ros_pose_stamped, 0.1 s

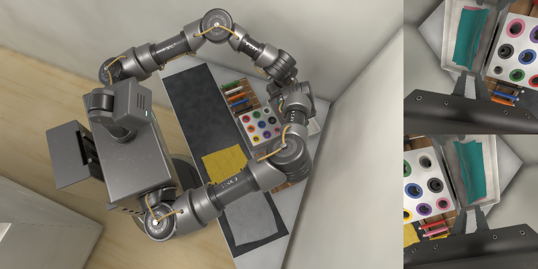R 649 -78 948, 19 0 -98, 98 0 19, 20. L 650 56 947, 19 0 -98, -98 0 -19, 20. Base. Camera 188 -352 1969, 8 35 -93, 93 -37 -6
right_pose: {position: {x: 0.6495, y: -0.0782, z: 0.9482}, orientation: {x: 0.705, y: 0.702, z: 0.068, w: 0.068}}
right_gripper: {position: 0.0200}
left_pose: {position: {x: 0.6500, y: 0.0558, z: 0.9472}, orientation: {x: -0.702, y: 0.706, z: -0.067, w: 0.065}}
left_gripper: {position: 0.0200}
base: {forward: 0.0000, left: 0.0000, turn_left: 0.000}

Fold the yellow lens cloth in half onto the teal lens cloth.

right_pose: {position: {x: 0.6368, y: -0.0769, z: 0.9470}, orientation: {x: 0.701, y: 0.708, z: 0.062, w: 0.065}}
right_gripper: {position: 0.0400}
left_pose: {position: {x: 0.6348, y: 0.0568, z: 0.9465}, orientation: {x: -0.707, y: 0.701, z: -0.064, w: 0.063}}
left_gripper: {position: 0.0400}
